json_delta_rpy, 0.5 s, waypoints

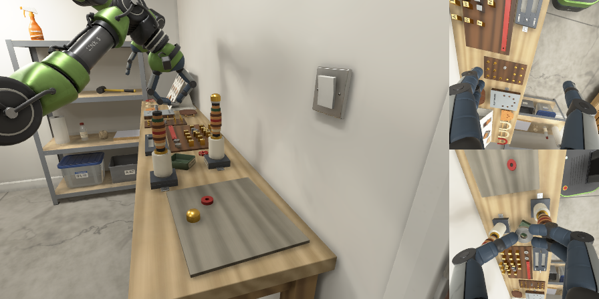R 532 87 252, 10 4 -99, -99 11 -10, 16, tips 0 -17 130, 12 15 131, -12 17 132. L 534 707 297, 0 0 -100, -100 0 0, 126, tips 0 75 145, 12 -74 147, -12 -74 147. Base. Camera 385 -601 383, 37 86 -36, 92 -40 0

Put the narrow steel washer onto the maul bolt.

{"right": {"position": {"x": -43.2, "y": 35.0, "z": 2.5}, "rotation": {"roll": 0.0, "pitch": 0.3, "yaw": 0.4}, "grip": 0.02, "thumb": {"thumb_x": 0.0, "thumb_y": 9.9, "thumb_z": -5.0}, "index": {"index_x": 0.0, "index_y": -9.5, "index_z": -5.4}, "middle": {"middle_x": 0.0, "middle_y": -8.1, "middle_z": -3.0}}, "left": {"position": {"x": 0.3, "y": 0.3, "z": -0.1}, "rotation": {"roll": 0.1, "pitch": -0.1, "yaw": 0.0}}, "base": {"forward": 0.3, "left": 0.2, "turn_left": 0.0}}
